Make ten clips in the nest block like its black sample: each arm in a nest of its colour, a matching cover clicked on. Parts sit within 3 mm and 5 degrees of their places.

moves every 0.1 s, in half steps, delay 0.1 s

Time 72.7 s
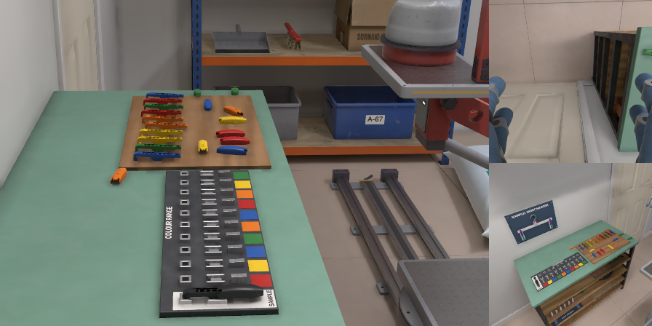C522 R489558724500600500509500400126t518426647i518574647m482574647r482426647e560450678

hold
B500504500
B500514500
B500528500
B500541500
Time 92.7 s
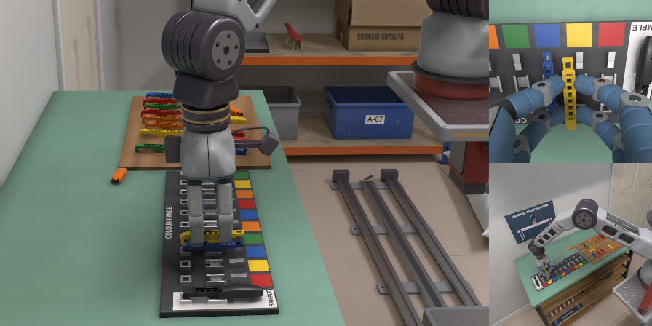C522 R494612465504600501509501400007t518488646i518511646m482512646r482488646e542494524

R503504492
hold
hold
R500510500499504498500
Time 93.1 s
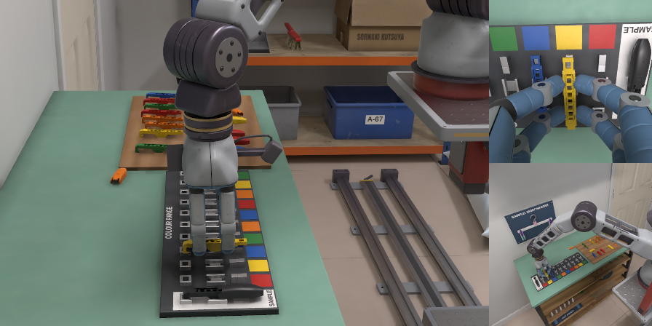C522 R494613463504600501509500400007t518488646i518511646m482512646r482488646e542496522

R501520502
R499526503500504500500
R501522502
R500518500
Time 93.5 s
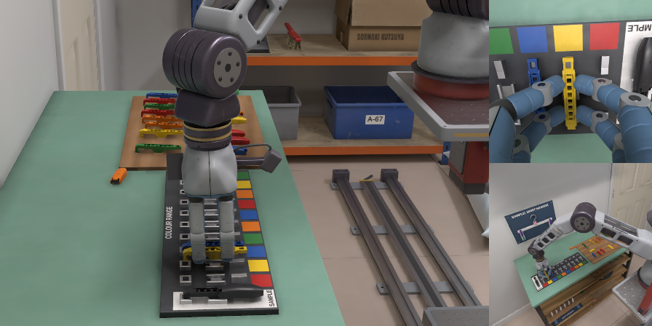C522 R494616464504600500507500400007t518488646i518511646m482512646r482488646e542498522

R500512500
R500508500
hold
R500502500
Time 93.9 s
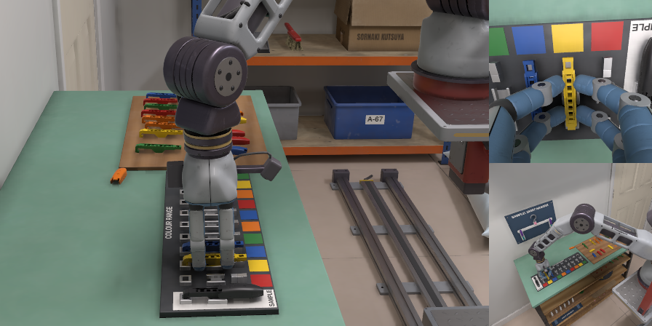C522 R494618464504600500507500400007t518488646i518511646m482512646r482489646e541499521

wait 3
Rt500504498i500495498m500494497r500507497
Rt500499500i500499500m500499500r500501500
Ri500501500m500501500r500499500
hold
Rt500499500i500501500m500501500r500499500
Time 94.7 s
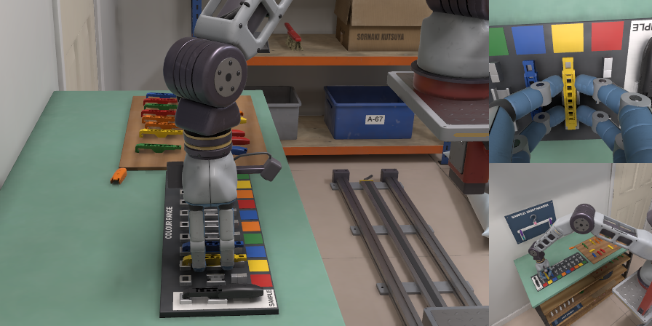C522 R494619464504600500507500400010t518486646i518512646m482513647r482487647e541499521

Ri500501500
Rt500498500i500502500m500502500r500498500
hold
Ri500502500m500502500r500497500
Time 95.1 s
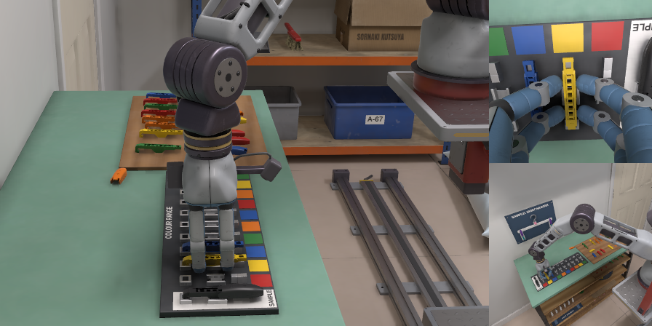C522 R494619464504600500507500400014t518484646i518514646m482515647r482486647e541499521

Ri500502500
Rm500501500
hold
hold
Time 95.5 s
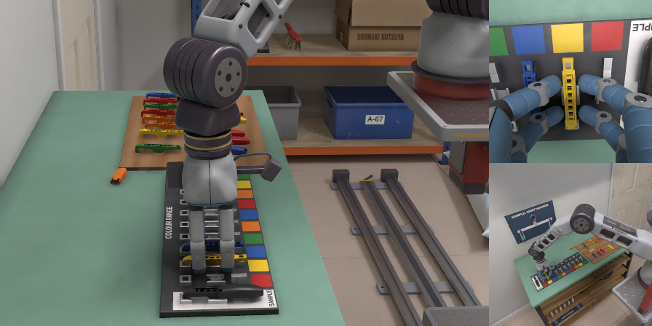C522 R494619464504600500507500400016t518484646i518516646m482516647r482484646e541499521

R500498500
R500496500r500498500
R500484500
R499472503r500499500
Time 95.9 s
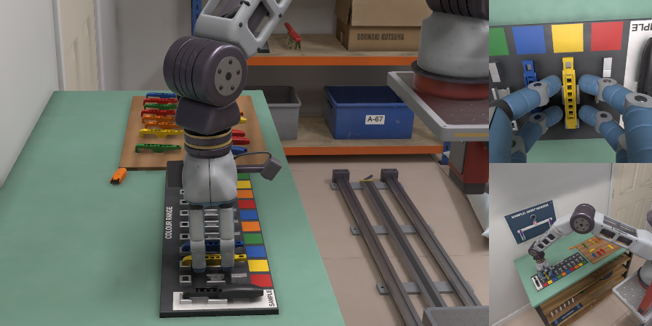C522 R494618464504600500507500400016t518484646i518516646m482516647r482483647e541499521

R495460516i500501500
R488456535t500499500r500501500
R480464566m500501500
R472480592
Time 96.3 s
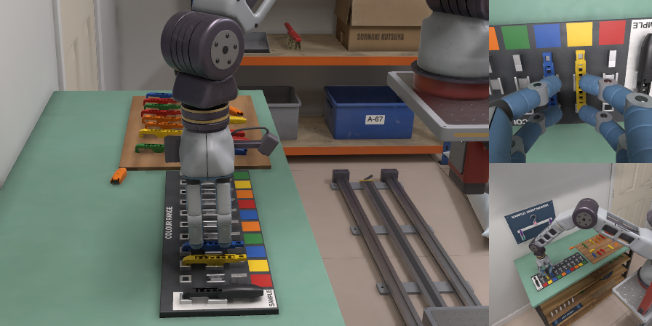C522 R493610468504600500507500400017t518483646i518517646m482516647r482483647e542494525

R468492606501500502500
R468498606
R468500606
R467500608
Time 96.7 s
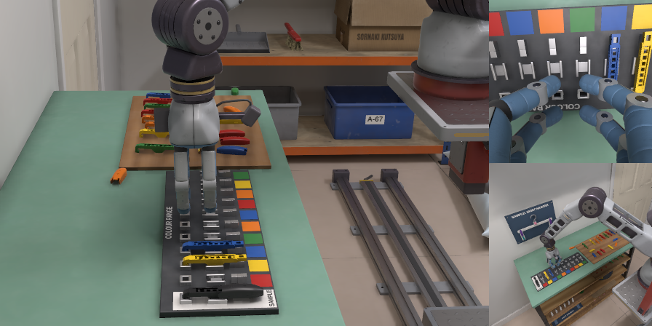C522 R486609489503600500507500400018t518483646i518517646m482517647r482483647e539485535

R469498607501500502500
R468500606
R468500606
R467500608
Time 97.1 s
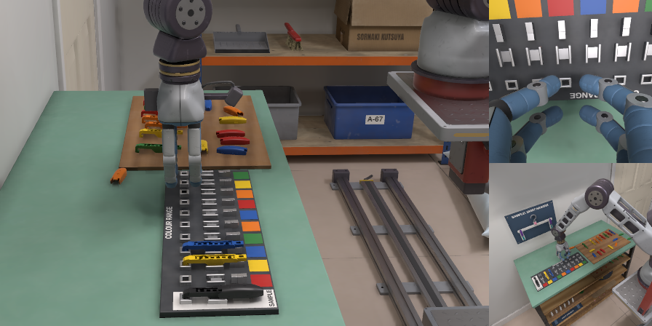C522 R480608511502600500507500400018t518483646i518517646m482517647r482483647e535480547

R466500606501500502500
R468500606
R468500606501500502500
R468500606
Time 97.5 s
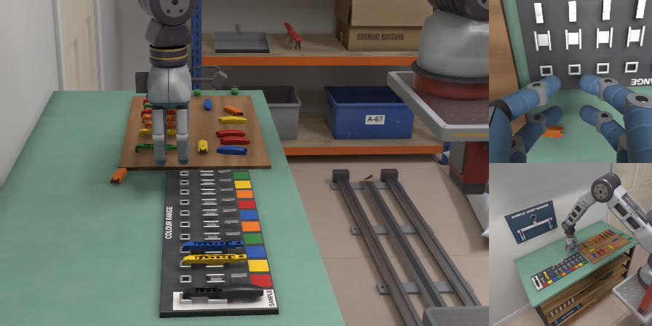C522 R473608533502600500507500400018t518483646i518517646m482517647r482483647e531477559

R468502606
R468506606501500502500
R470512596
R476516581
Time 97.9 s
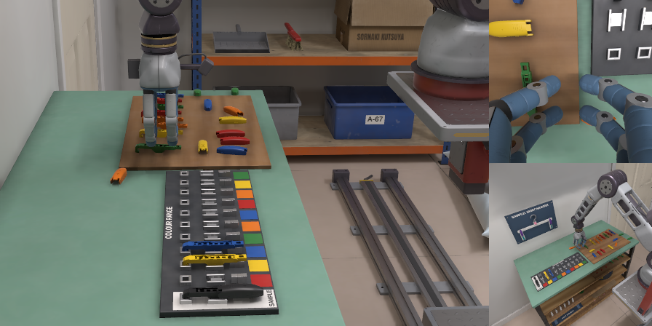C522 R466609554501600500507500400018t518483646i518517646m482517647r482483647e527476570

R481518561
R488518542501500502500
R494512519
R498504505
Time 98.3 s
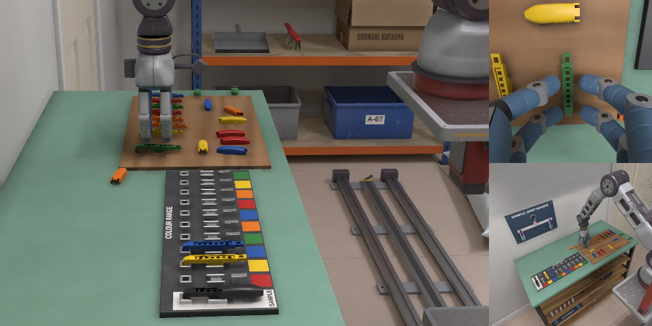C522 R463613566500600500507500400018t518483646i518517646m482517647r482483647e523478578

hold
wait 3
R500508500
R502518499500502500500
R502522499
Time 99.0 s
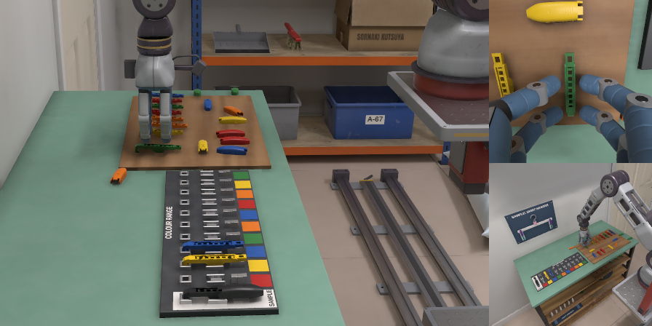C522 R462613566500600500507500400018t518483646i518517646m482517647r482483647e523479578

R502518499
R500516500
R500514500
R498510501
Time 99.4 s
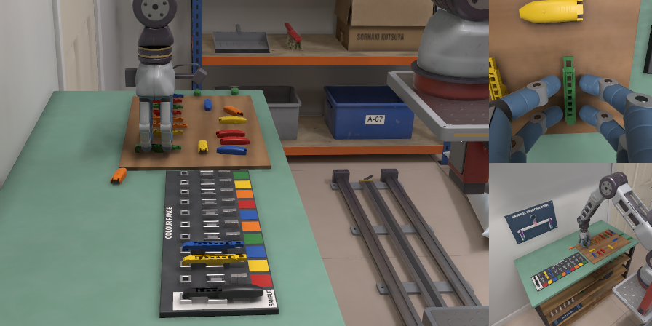C522 R463617566500600500506500400018t518483646i518517646m482517647r482483647e521481577

hold
hold
hold
Rt500502500i500497500m500496500r500503500
R502502499t500504500i500496500m500495500r500505500
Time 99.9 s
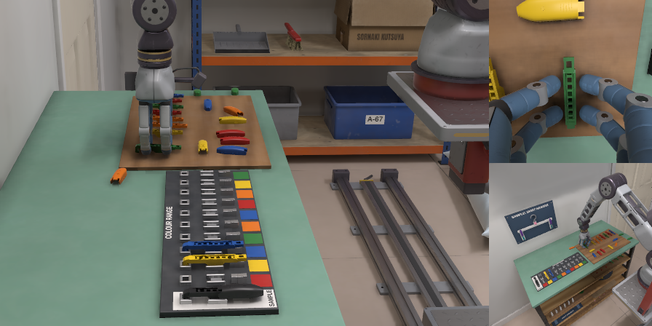C522 R463619566500600500506500400018t518483646i518517646m482517647r482483647e521482577

Ri500496500m500495500r500505500
R500500500t500504500i500496500m500495500r500505500
R500486500t500504501i500496501m500499500r500501500
R501472497t500499500i500499500m500497499r500502499
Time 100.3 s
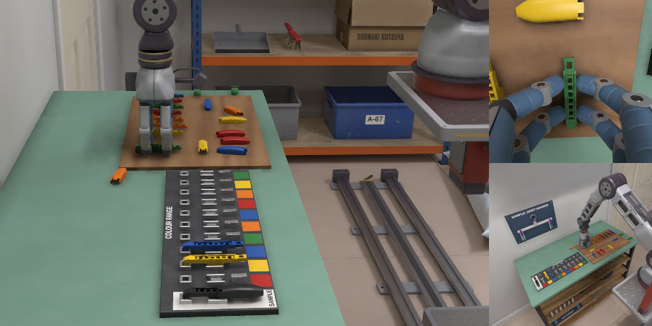C522 R463619566500600500506500400010t518487646i518513647m482513647r482487647e521482577

R506456481t500503498i500493497m500492497r500508497
R515454459t500507496i500488494m500487494r500513494
R527462428499500498500t500509496i500488494m500486494r500514494
R534478407i500489495
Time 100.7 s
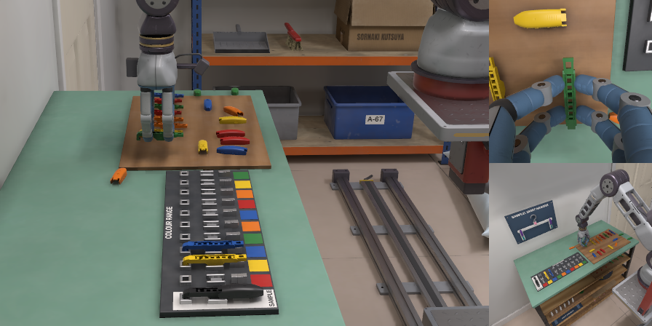C522 R465610560500600500506500400008t518488646i518511646m482512646r482488646e525477576

R537492394501498497500
R539498391
R538500389499498498500
R539500391
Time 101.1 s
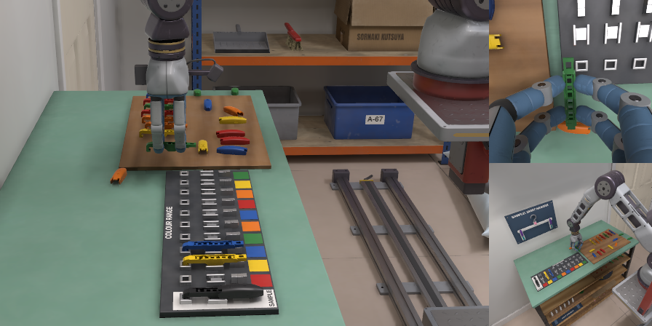C522 R472609539501600501507501400007t518488646i518511646m482512646r482488646e530475565

R537500392499500498500
R537500392498500496500
R537500392
R537502392499498498500
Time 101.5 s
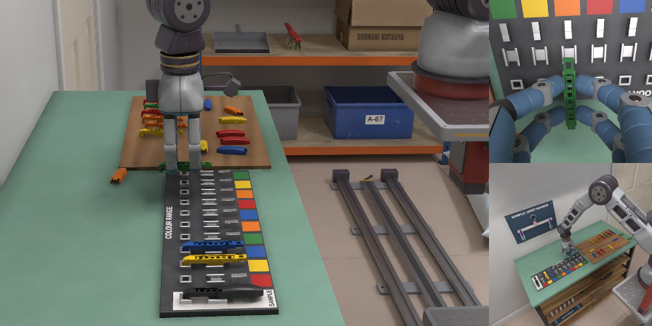C522 R480608517503600500507500400007t518488646i518511646m482512646r482488646e534477553

R539502391
R537504392499498498500
R536510402
R528516414
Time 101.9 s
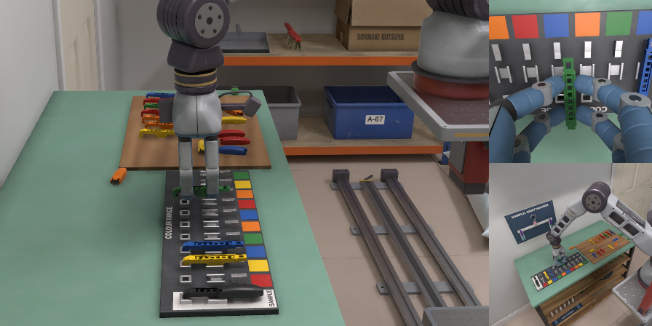C522 R488609495504600500509500400007t518488646i518511646m482512646r482488646e538481541

R522518437499500498500
R514518457
R507510479
R503504492
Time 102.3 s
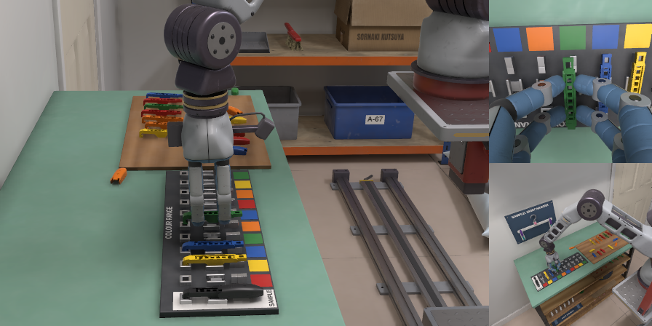C522 R493613483505600500509500400007t518488646i518511646m482512646r482488646e540486533

hold
hold
R498508501
R497516499500502500500
R497522499
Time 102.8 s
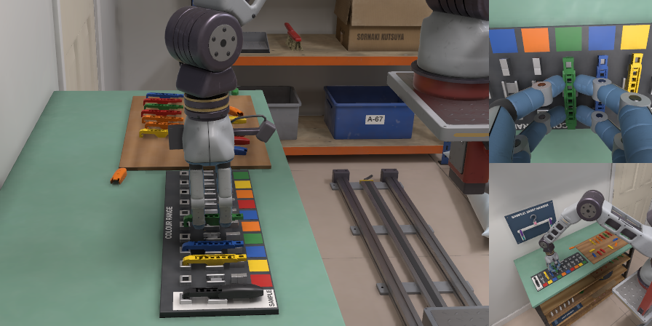C522 R493613482504600500509500400007t518488646i518511646m482512646r482488646e540487532

R498522501500502500500
R501520502
R500514500
hold
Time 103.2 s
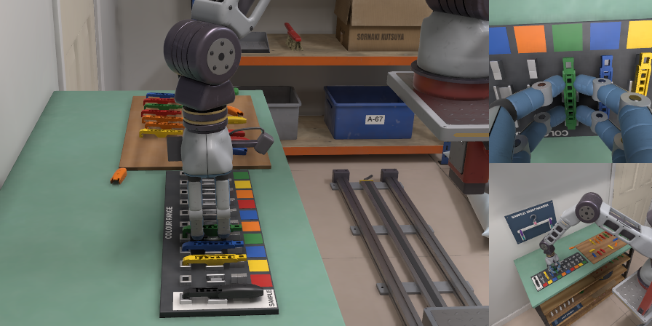C522 R492618482505600500507500400007t518488646i518511646m482512646r482488646e539490531

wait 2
Rt500506498i500492497m500490496r500510496
Rt500502499i500497499m500497499r500504499
Rt500499500i500501500m500501500r500499500
hold
Rt500499500r500499500
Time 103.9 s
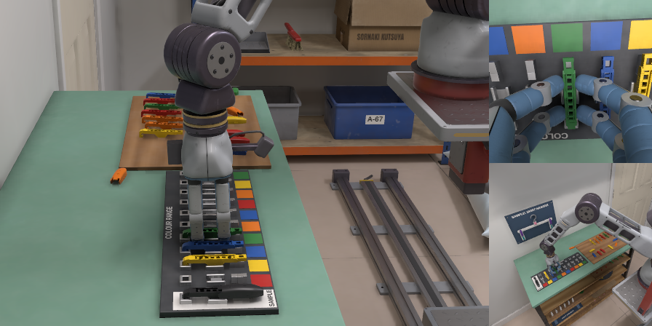C522 R492618482505600500507500400010t518486646i518513646m482513647r482487647e539490530

Rt500499500i500501500m500501500
Rt500498500i500502500m500502500r500498500
hold
Ri500502500m500502500r500497500
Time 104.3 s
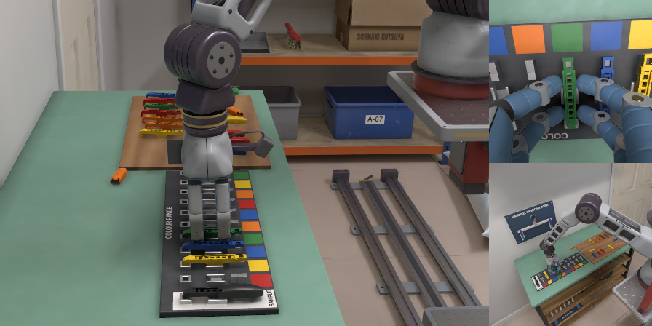C522 R492618482505600500507500400014t518484646i518514646m482515647r482485647e539490530

Ri500502500m500502500
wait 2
Rt500499501
hold
Rt500499500i500501500
